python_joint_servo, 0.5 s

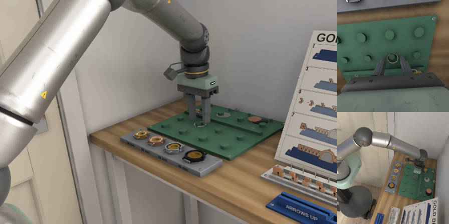R joints -2 43 14 79 -11 59 18, 642 114 24, 0 -1 -100, 0 100 -1, 41. Torso joints 487. Camera -36 -548 404, 61 71 -35, 73 -67 -9
arm.servo_j([-0.038, 0.759, 0.243, 1.373, -0.200, 1.034, 0.320])
arm.gripper.move(0.041)
torso.move(0.487)

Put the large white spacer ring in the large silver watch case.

arm.servo_j([-0.031, 0.762, 0.246, 1.376, -0.195, 1.026, 0.315])
